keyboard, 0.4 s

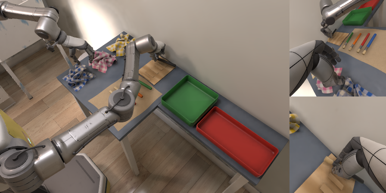R 1 924 889, 1 100 2, 53 -2 84, 3, tips 16 37 134, 17 63 135, 7 49 68, -11 47 60. L -365 815 786, 3 99 -11, -97 0 -24, 44, tips 14 -21 134, 25 -81 136, 6 -81 136, -11 -81 131. Base. Camera 968, -6 83 56, 100 7 0

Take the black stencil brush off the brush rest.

R> a37 r9 s44 e2 x3 thumb 0 1 -1
